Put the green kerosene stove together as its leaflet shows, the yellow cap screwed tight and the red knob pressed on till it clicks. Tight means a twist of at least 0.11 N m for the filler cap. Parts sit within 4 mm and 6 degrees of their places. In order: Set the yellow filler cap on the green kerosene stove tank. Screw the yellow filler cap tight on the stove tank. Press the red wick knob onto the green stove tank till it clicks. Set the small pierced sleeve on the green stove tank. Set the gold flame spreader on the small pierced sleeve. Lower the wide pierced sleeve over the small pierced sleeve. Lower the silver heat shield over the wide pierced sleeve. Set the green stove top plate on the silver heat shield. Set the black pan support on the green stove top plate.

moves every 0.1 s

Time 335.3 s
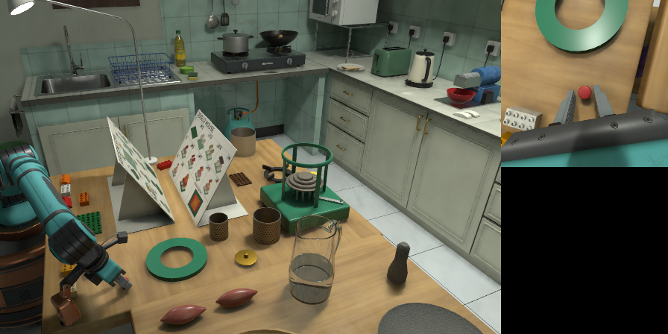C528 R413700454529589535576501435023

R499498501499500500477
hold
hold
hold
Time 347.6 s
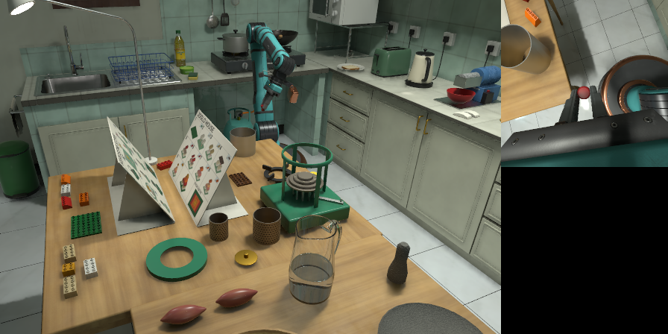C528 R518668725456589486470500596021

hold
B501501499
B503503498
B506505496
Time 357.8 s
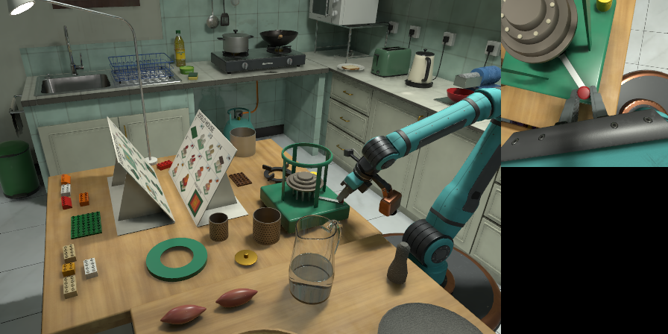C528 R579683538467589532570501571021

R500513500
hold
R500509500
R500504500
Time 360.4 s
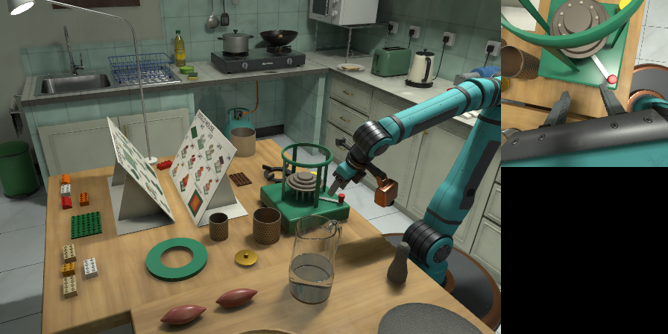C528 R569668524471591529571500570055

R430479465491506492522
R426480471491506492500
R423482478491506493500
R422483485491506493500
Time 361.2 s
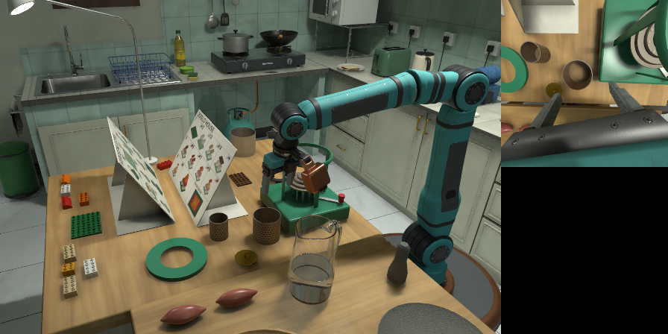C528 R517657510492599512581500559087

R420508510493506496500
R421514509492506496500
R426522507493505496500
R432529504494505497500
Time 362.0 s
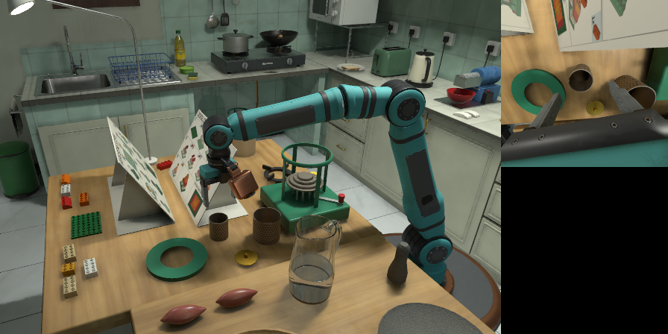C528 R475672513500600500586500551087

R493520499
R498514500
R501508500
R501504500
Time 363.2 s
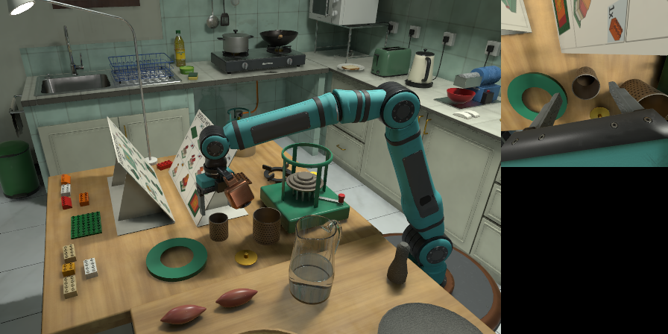C528 R473679513500600500586500551087

hold
hold
hold
R503506498
R504514497
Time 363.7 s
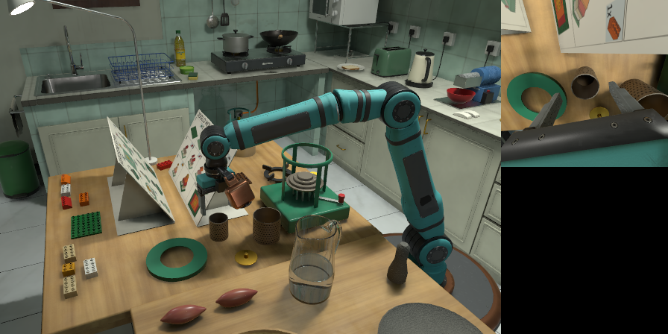C528 R474679513500600500586500551087

R505523497
R504527498
R503526499
R502522499
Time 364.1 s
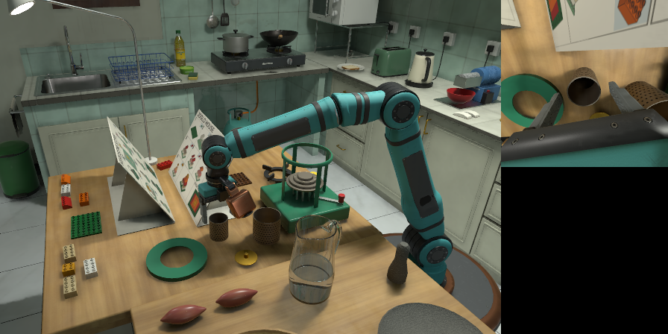C528 R475687512500600500586500551087

R501514499
hold
hold
hold
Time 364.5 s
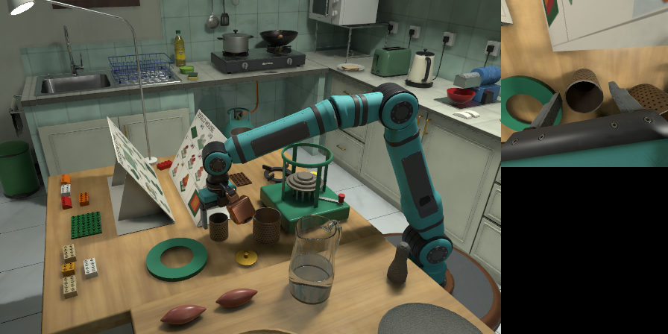C528 R475691512500600500586500551087

hold
R501499500500500500469
hold
hold
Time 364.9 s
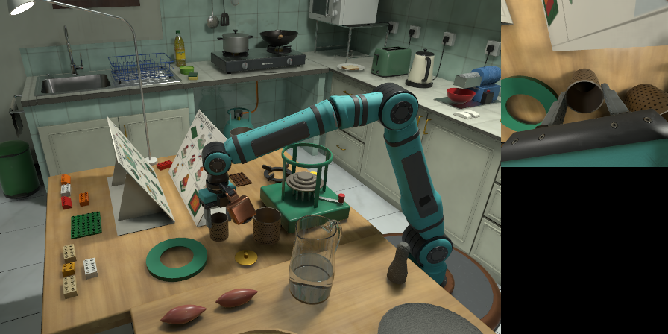C528 R475691512500600500586500551061

hold
hold
R501498500500500500495
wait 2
R502487500500500501504
R502474500
R506456501500503500500
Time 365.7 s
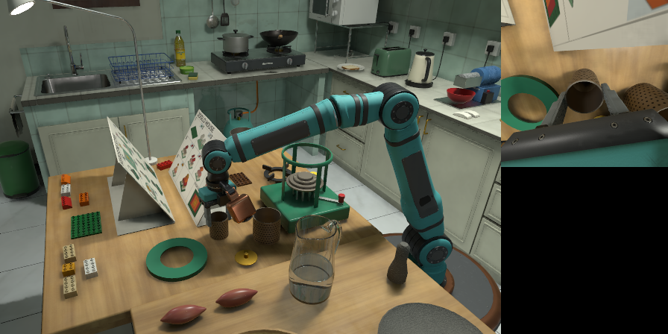C528 R475688512500600500586500551061

R511442502500506500500
R520431504500513500500
R530425506500519500500
R540425510500525500500
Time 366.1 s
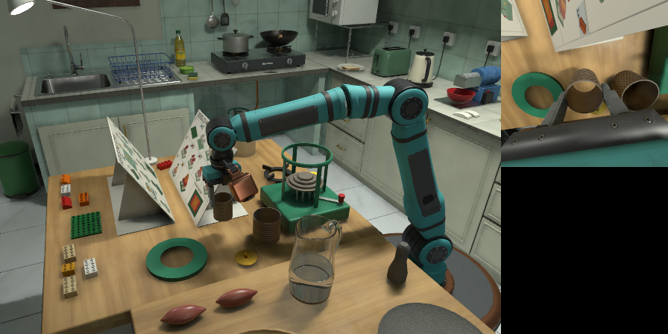C528 R480669513500600500591500541061

R548428514500529500500
R554433519500531500500
R558438523500532500500
R561443527500532500500
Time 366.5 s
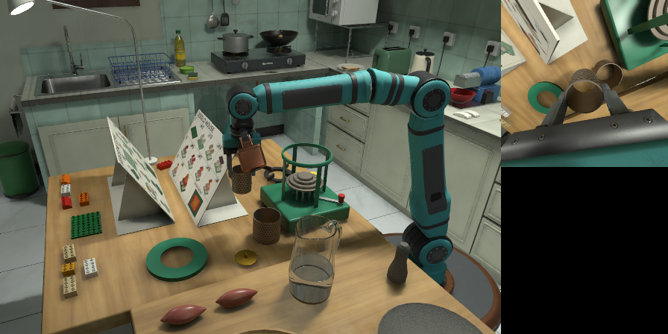C528 R496647518500600500600500508061

R563447530500532500500
R565452533500532500500
R567457536500532500500
R568463540500532500500
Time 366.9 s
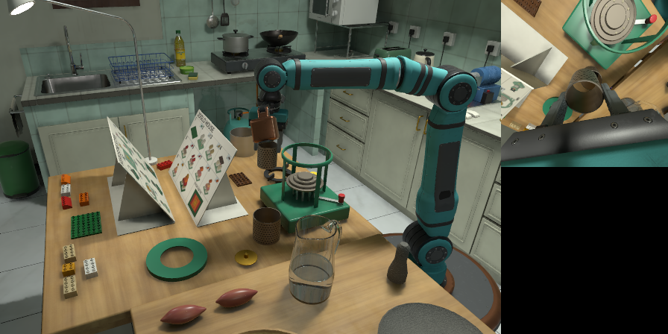C528 R516631528500600499596500472061

R569471543501531499500
R568481544501527499500
R563492543501522500500
R553503537500515500500
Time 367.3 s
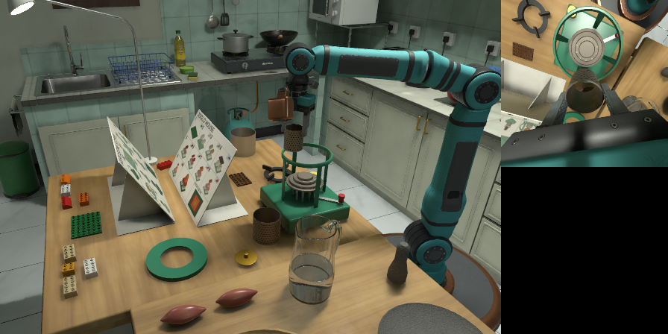C528 R537624542500600500583500444061

R541513529500509500500
R527523519
R516531512501502500500
R508538506
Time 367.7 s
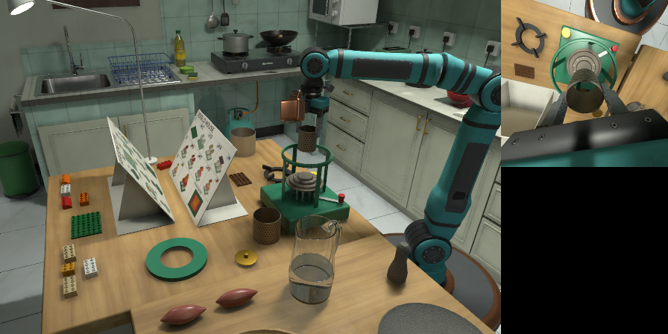C528 R548630550500600500578500437061

R504543503
R502540501500500500500
R501534500
R501524500
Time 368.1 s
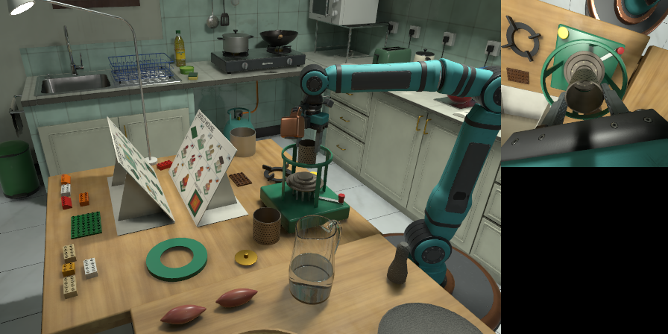C528 R548644550500600500577500437061

R501516500
R501509500
R502504500
R502502500
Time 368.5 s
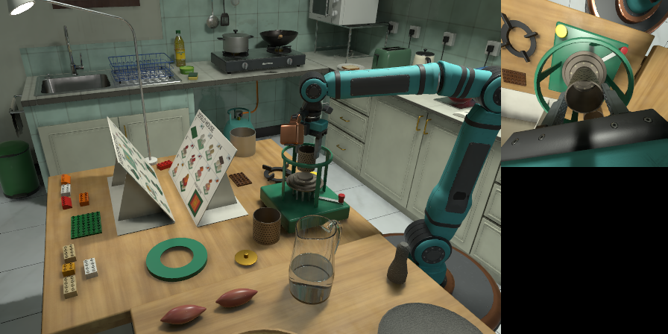C528 R548648550500600500578500437061

hold
R501499500
hold
hold
R501507501
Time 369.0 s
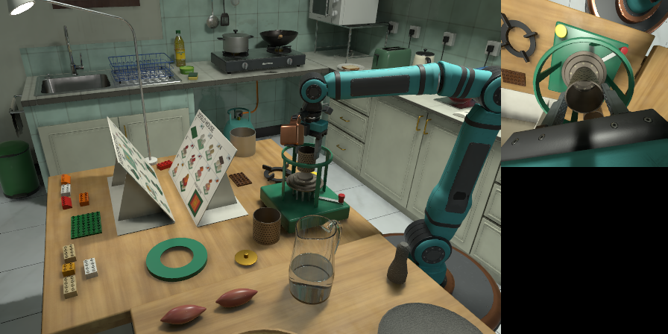C528 R548649550500600500578500437061

R501516501
R501520501
R500518500
R501514500
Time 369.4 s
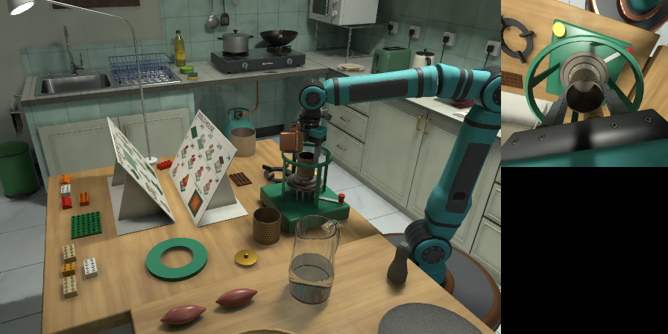C528 R548654551500600500578500437061

R501512500
hold
hold
R501501500
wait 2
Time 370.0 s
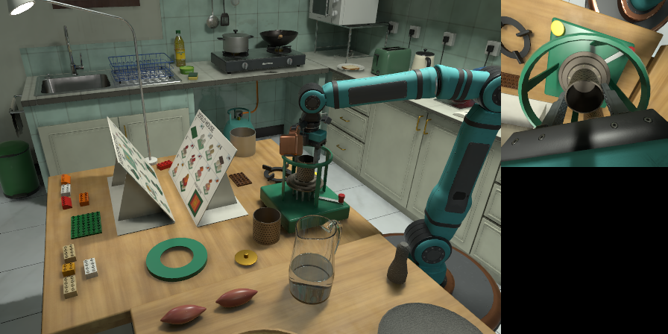C528 R548657551500600500578500437061

R501501500500500500513
hold
hold
hold
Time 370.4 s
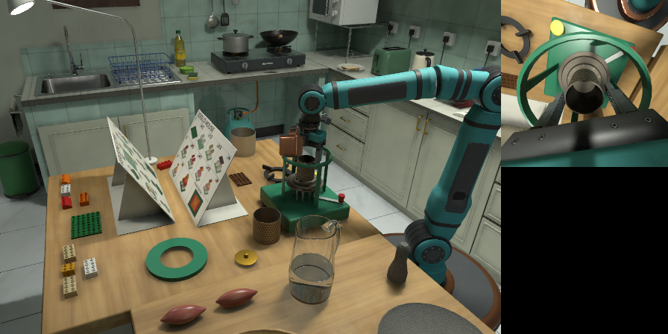C528 R548658550500600500578500437074

hold
hold
R501488500
R501478500
R500467498
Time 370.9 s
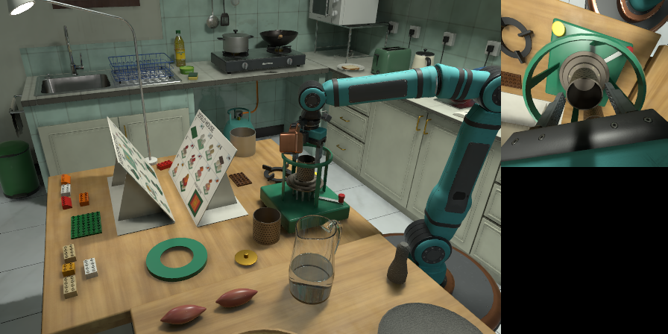C528 R548654550500600500578500437074

R497463495500501500500
R490462486500502500500
R481465475500503500500
R470472461500506500500
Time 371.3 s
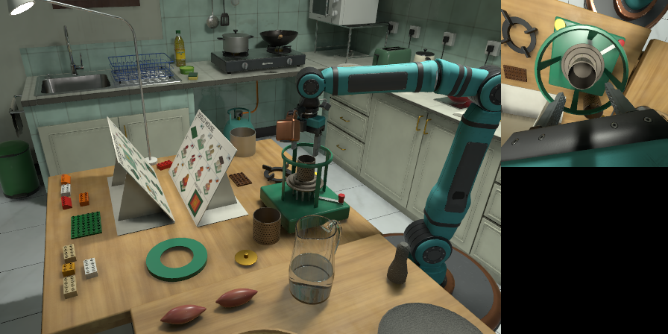C528 R544642545500600500576500435074

R461480450500508500466
R456490442500511500500
R454499438500512500500
R454509436499513501500
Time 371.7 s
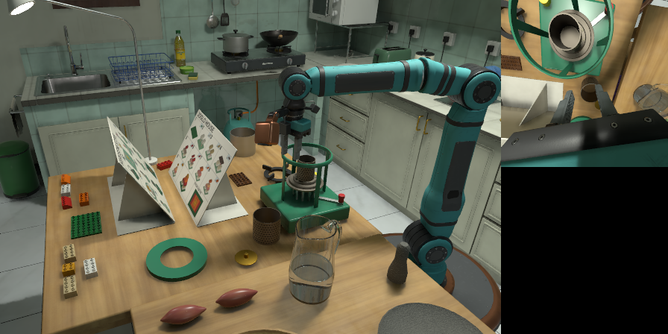C528 R530639527501600501568500427040

R455517436499513501500
R456525438499513501500
R457532440499514500500
R458538443500514500500
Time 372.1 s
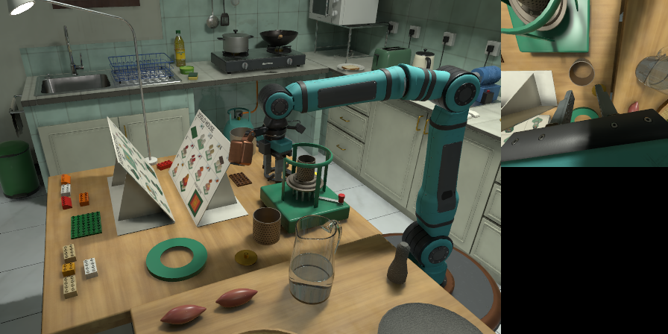C528 R517646510500600500558500418040

R460544445500514500500
R463550449500513501500
R465554454499513501500
R470557462499511501500
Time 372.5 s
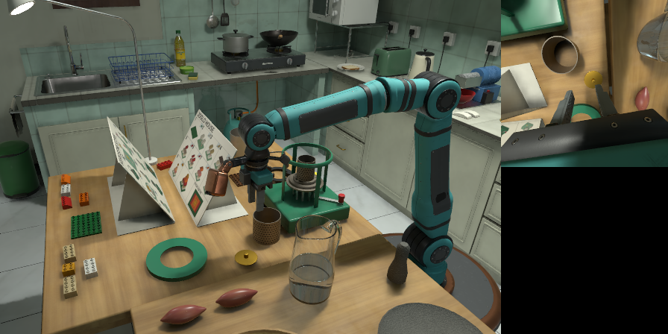C528 R502664491500600500543500410040

R476558470499510501500
R483554479
R490547486500504501500
R495537493
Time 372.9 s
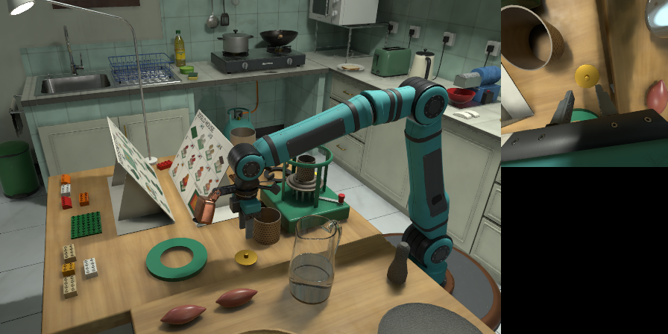C528 R496682484500600500536500407040

R498529497500501500500
R500520499
R500514500
R501508500
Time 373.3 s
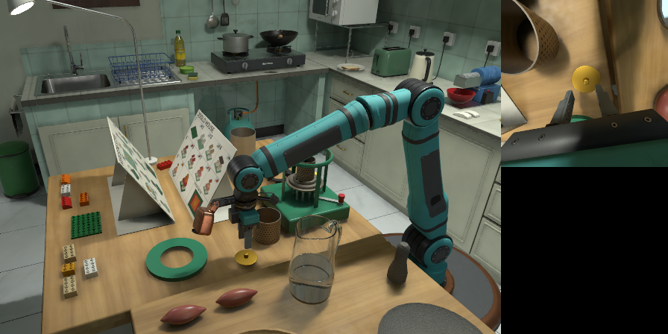C528 R496689484500600500536500407040

R501504500
hold
hold
hold
hold
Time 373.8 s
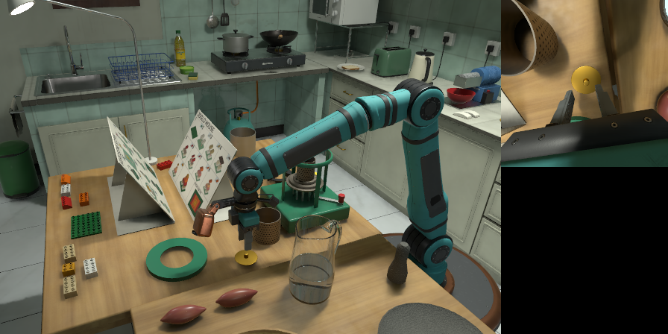C528 R496690484500600500536500407040

R502505499
R504513498
R504521498
R504525498
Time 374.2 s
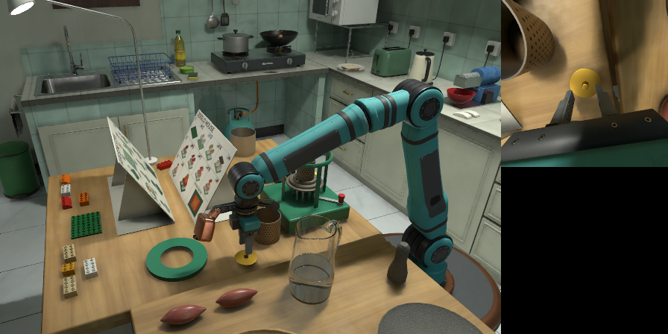C528 R496694483500600500536500407040

R503523499
R502519499
R502512500
hold
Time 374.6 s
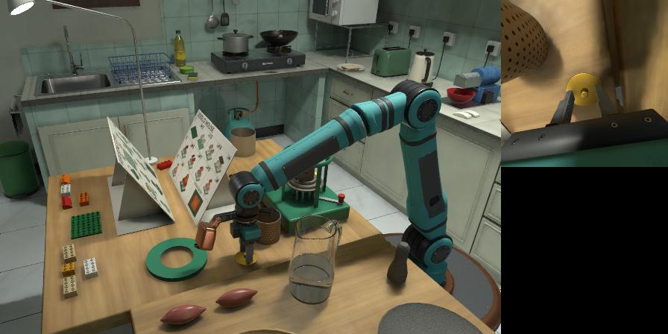C528 R497700483500600500536500407040

hold
hold
hold
R501498500500500500460
hold
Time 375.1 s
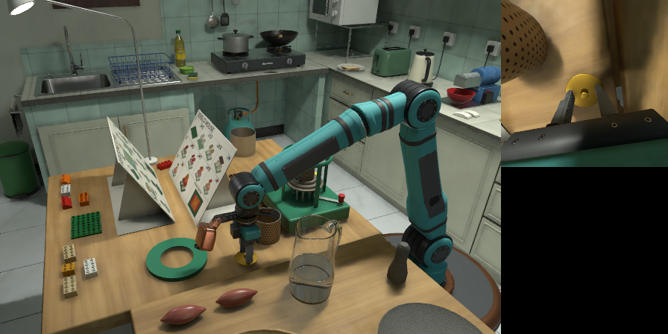C528 R497701483500600500536500407027

hold
hold
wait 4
R501489500
R501477501
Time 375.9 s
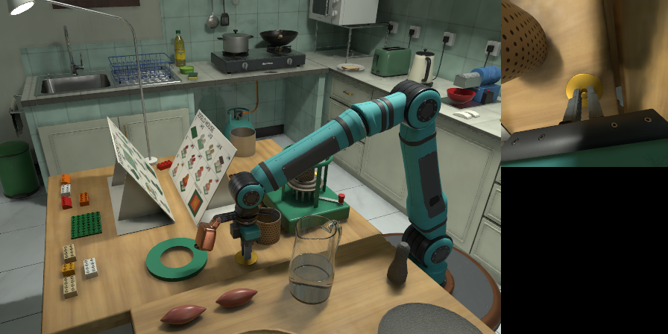C528 R497700483500600500536500407012

R503460503500501501500
R506448507
R512437514500502500500
R517432522500503500500
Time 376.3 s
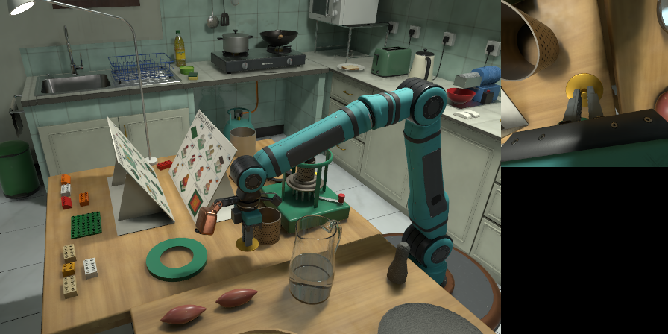C528 R498686485500600500535500406012

R524431530500504500500
R528433536500504500500
R532437540500505500500
R534440544500505500500
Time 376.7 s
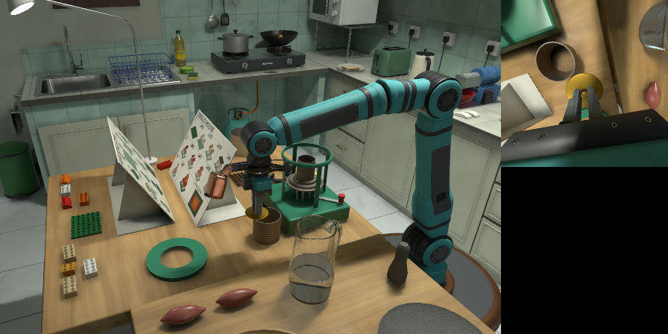C528 R506665495500600500530500405012

R536444546500505500500
R538446549501505500500
R540450551501505500500
R541453553501505500500
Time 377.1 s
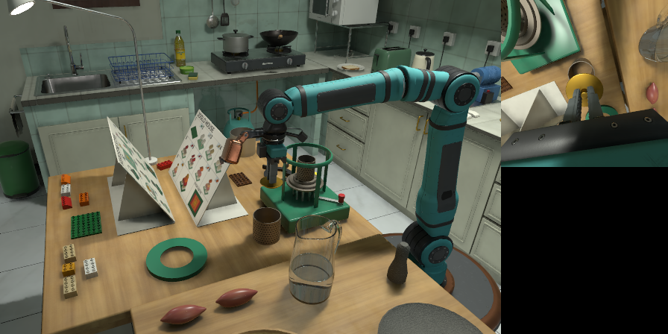C528 R517647511499600500525500403012

R543458555500504499500
R544463557500504499500
R546471559
R547478560501503500500
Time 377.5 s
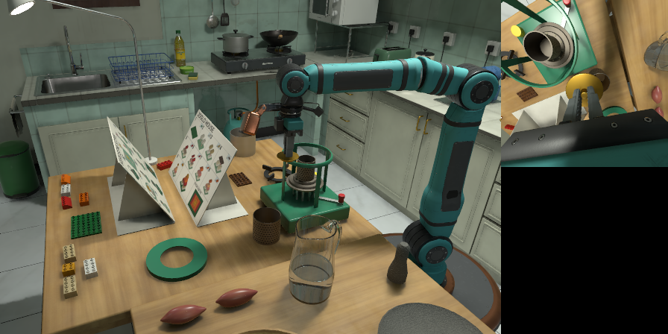C528 R531635529500600499520499402012

R545490556
R542500551
R534511541
R526518531
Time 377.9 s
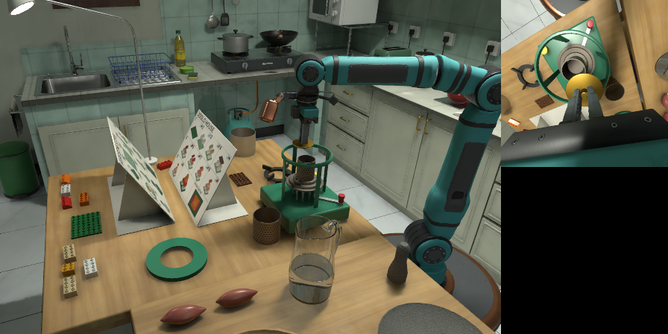C528 R545634546500600500519500402012

R517522520
R510521511
R505517505
R502512502
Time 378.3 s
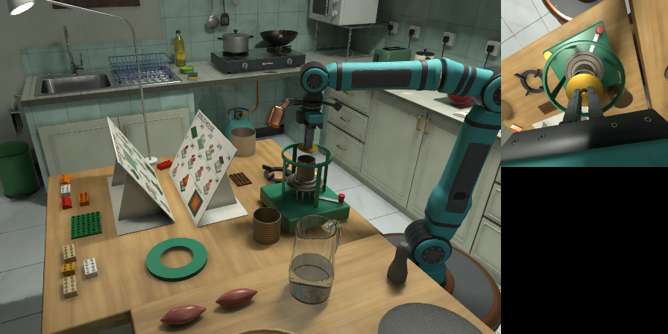C528 R549641551500600500519500402012

R501508501
hold
hold
hold
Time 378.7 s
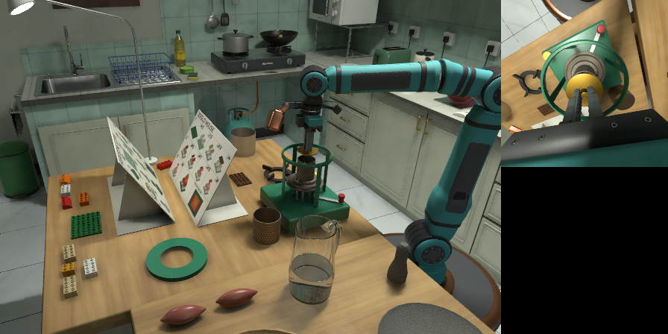C528 R548643551500600500519500402012

hold
R501507500
R501514500
R501517500
R501515500
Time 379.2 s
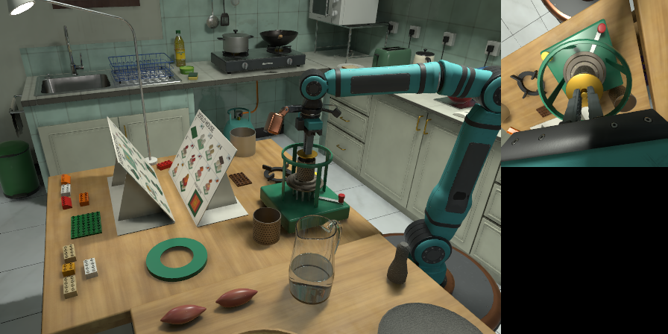C528 R548647551500600500519500402012

R502512500
R502511500
hold
R501503500
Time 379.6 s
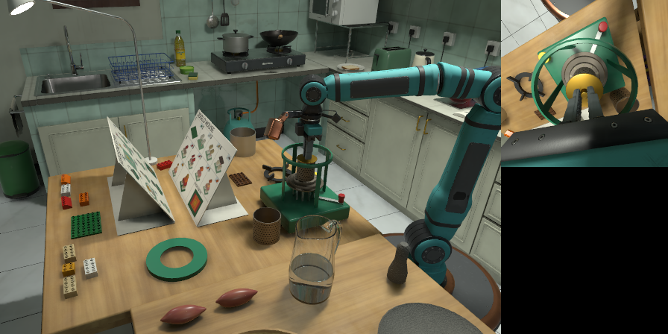C528 R549651551500600500519500402012

hold
hold
R501501500500500500518
hold
hold
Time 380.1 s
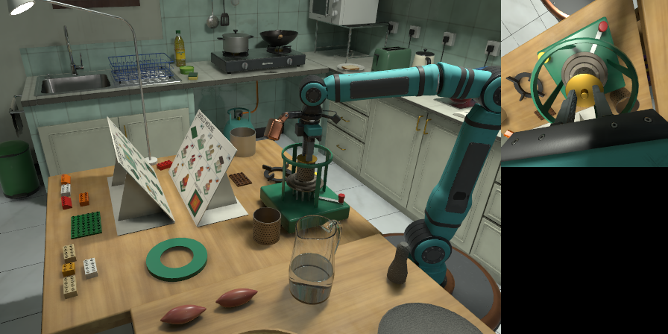C528 R549651551500600500519500402030

hold
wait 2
R501490500
R500481499
R497473496
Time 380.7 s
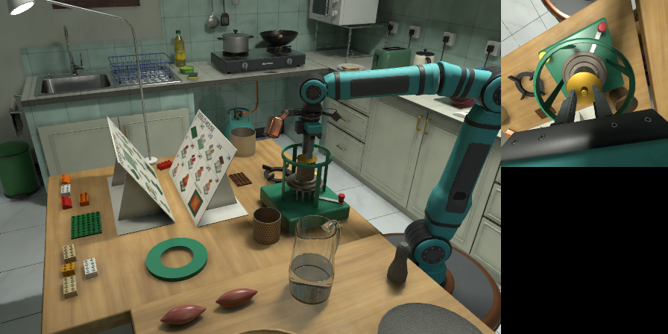C528 R548648550500600500519500402030

R491470490
R479470479
R468473467
R458481455
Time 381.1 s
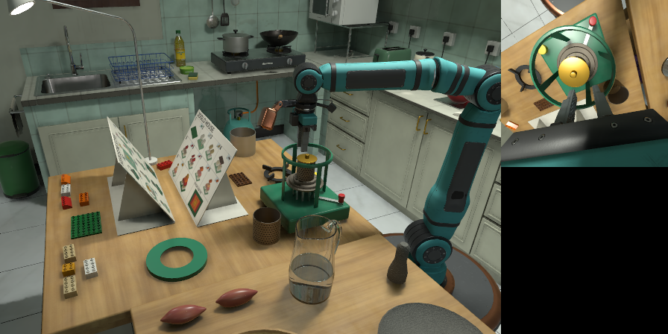C528 R541639543500600500519500402030

R453492447499502500540
R451507443499505500540
R453520443499509500540
R457535447500512500540
